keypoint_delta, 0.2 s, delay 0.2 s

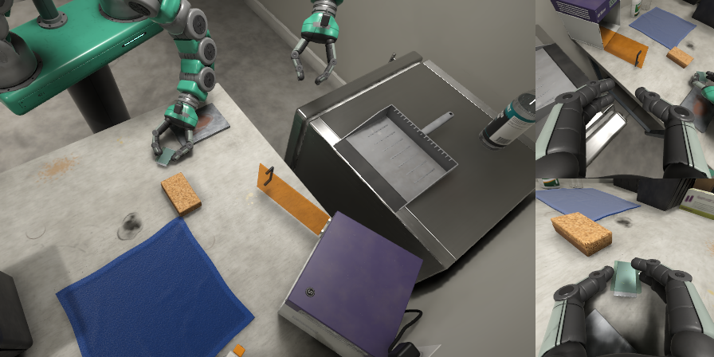R -218 780 524, -30 37 -88, -95 -19 25, 28, tips 0 -24 145, 12 17 144, -12 27 147. L 160 572 643, -15 62 -77, -98 0 19, 28, tips 0 23 146, 12 -22 147, -12 -22 146. Camera 804, 8 86 50, 100 -9 0

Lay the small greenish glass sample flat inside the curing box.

R515465475522498500543502483t500505498i500503501m500490498 L500500500496500501504500499t500500500i500500500m500499500
